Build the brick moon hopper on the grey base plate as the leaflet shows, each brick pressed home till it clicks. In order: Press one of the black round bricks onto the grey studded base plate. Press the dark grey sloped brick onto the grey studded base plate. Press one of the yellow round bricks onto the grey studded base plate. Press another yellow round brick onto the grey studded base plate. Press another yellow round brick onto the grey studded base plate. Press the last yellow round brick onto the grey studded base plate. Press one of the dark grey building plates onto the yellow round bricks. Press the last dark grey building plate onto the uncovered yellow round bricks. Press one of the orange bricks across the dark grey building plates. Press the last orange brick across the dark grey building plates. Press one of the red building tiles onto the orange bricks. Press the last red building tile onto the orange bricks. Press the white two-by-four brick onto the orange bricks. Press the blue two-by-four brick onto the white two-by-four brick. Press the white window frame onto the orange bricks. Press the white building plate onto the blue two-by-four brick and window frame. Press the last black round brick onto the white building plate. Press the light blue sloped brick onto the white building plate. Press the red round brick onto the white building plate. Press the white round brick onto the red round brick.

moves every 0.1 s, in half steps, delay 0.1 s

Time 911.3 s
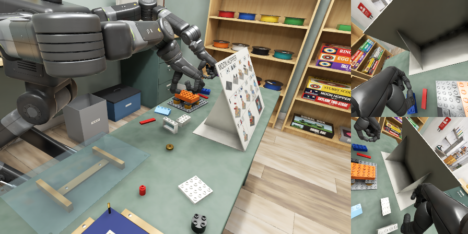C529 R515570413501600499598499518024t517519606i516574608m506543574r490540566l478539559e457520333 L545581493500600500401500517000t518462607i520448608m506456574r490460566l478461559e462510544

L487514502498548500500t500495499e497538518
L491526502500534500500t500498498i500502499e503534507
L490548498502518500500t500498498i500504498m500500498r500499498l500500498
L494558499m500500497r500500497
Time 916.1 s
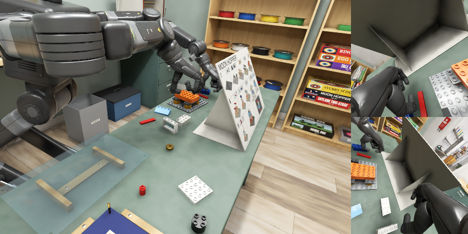C529 R515570413501600499598500518024t517519606i516574608m506543574r490540566l478539559e457520333 L552594490500600500411500545014t517473606i517432608m506457574r490459566l479461560e466521541

L495468497502450500500
L495482495500438500500e512472472
L495494497500434500500e518478463
L495500497500432500500e522498462
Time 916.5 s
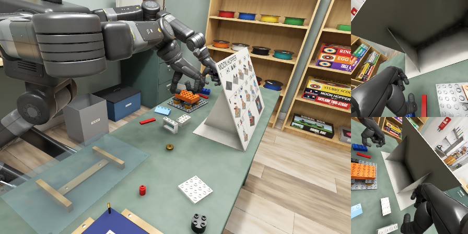C529 R515570413501600499598500518024t517519606i516574608m506543574r490540566l478539559e457520333 L552587490500600500401500514014t517473606i517432608m506457574r490459566l479461560e466513539

L495500497500432500500e523516464
L495502497500432500500
L494502499500432500500
L496500497502436500500
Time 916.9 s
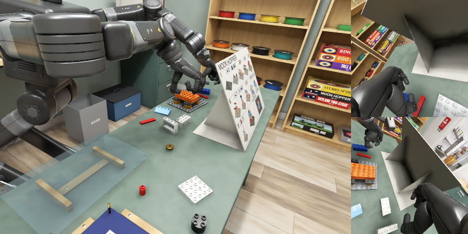C529 R515570413501600499598499518024t517519606i516574608m506543574r490540566l478539559e458520333 L551587490500600500405500468014t517473606i517432608m506457574r490459566l479461560e470512532

L496500497502440500500
L495504497500452500500
L495506497500466500500e515516464
L496512499500482500500
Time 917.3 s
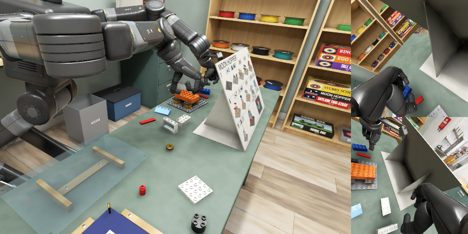C529 R515570413501600499598500518024t517519606i516574608m506543574r490540566l478539559e458520333 L551587490500600500426500432014t517473606i517432608m506457574r490459566l479461560e474513523

L496518499
L496520499
L498514498500500500500
L498508498
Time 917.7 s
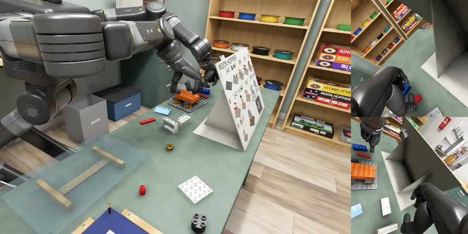C529 R515570413501600499598500518024t517519606i516574608m506543574r490540566l478539559e458520333 L551590490500600500432500427014t517473606i517432608m506457574r490459566l479461560e475515520

hold
hold
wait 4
L496492499t500495500i500505500
L496482499500502500500
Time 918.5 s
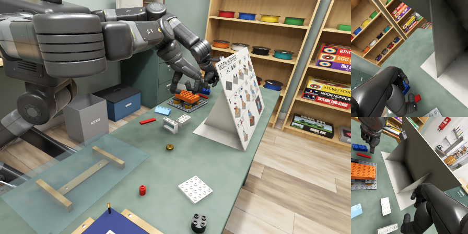C529 R515570413501600499598500518024t517519606i516574608m506543574r490540566l478539559e458520333 L551591490500600500432500427014t517473606i517432608m506457574r490459566l479461560e475516520

L494464499500510500500i501505500
L492452498500520500500i501505500e490476518
L489454502500536500500t500499500i501505500
L487468504500550500500t500499500i500505500
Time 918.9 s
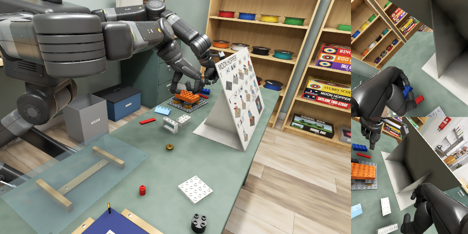C529 R515570413501600499598500518024t517519606i516574608m506543574r490540566l478539559e458520333 L550585490500600500427500431006t518469607i518438608m506457574r490459566l479461560e474512523

L485484505500560500500t500497500i500505500
L485494505500566500500t500497500i500505500
L485500505500568500500t500496500i501505500e472514560
L483502503500568498500t500497500i501505500e473514552
